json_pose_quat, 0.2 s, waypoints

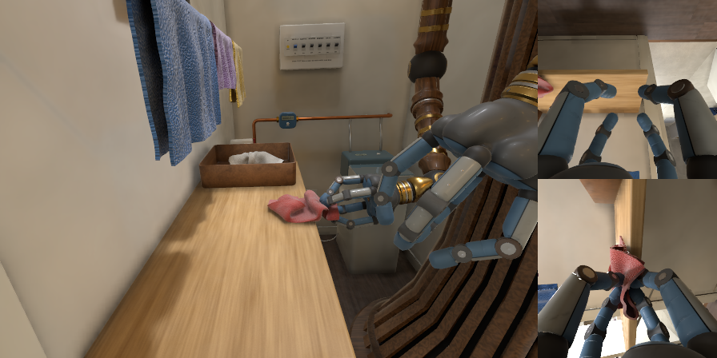R 404 -5 871, 98 1 -18, -13 70 -70, 12, tips 0 -18 175, 15 1 174, 2 13 174, -16 -2 174. L 358 330 1003, 53 0 -85, -60 70 -37, 55, tips 0 38 179, 38 0 179, 0 -38 179, -38 0 179. Base. Camera 534 632 1202, 3 -93 -36, -100 -2 -3
{"right": {"position": [0.404, -0.005, 0.871], "rotation": [0.593, -0.297, 0.707, -0.245], "gripper": 0.012, "thumb": [0.000, -0.018, 0.175], "index": [0.015, 0.001, 0.174], "middle": [0.002, 0.013, 0.174], "ring": [-0.016, -0.002, 0.174]}, "left": {"position": [0.358, 0.330, 1.003], "rotation": [0.255, -0.370, 0.887, -0.105], "gripper": 0.055, "thumb": [0.000, 0.038, 0.179], "index": [0.038, 0.000, 0.179], "middle": [0.000, -0.038, 0.179], "ring": [-0.038, 0.000, 0.179]}, "base": [0.000, 0.000, 0.000]}

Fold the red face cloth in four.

{"right": {"position": [0.403, -0.005, 0.870], "gripper": 0.000, "thumb": [0.000, -0.013, 0.172], "index": [0.006, 0.000, 0.170], "middle": [0.000, 0.004, 0.169], "ring": [-0.007, 0.000, 0.170]}, "left": {"gripper": 0.056, "thumb": [0.000, 0.037, 0.179]}}
